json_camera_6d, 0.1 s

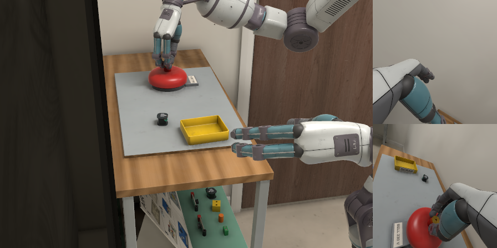R -58 -197 1509, -2 87 50, -43 44 -79, 15, tips 21 39 153, 33 74 154, 9 75 154. L 146 14 850, -63 -7 77, 77 -17 61, 119, tips 21 13 152, 30 -130 154, 6 -130 154. Base. Camera 684, 0 -86 -51
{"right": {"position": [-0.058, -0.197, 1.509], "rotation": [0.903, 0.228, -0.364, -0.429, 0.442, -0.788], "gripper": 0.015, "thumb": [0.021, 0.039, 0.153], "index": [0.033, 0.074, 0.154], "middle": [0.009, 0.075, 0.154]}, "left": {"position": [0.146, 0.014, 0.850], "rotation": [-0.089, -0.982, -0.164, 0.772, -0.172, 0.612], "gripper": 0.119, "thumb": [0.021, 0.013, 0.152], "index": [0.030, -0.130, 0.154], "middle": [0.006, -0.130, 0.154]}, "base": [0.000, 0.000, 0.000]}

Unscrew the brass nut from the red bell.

{"right": {"position": [-0.057, -0.196, 1.507], "rotation": [0.903, 0.221, -0.367, -0.428, 0.437, -0.791], "gripper": 0.000, "thumb": [0.022, 0.058, 0.147], "index": [0.033, 0.068, 0.152], "middle": [0.009, 0.066, 0.151]}, "left": {"position": [0.147, 0.014, 0.849], "rotation": [-0.088, -0.982, -0.165, 0.772, -0.172, 0.612], "gripper": 0.119, "thumb": [0.021, 0.013, 0.152], "index": [0.030, -0.130, 0.154], "middle": [0.006, -0.130, 0.154]}, "base": [0.000, 0.000, 0.000]}
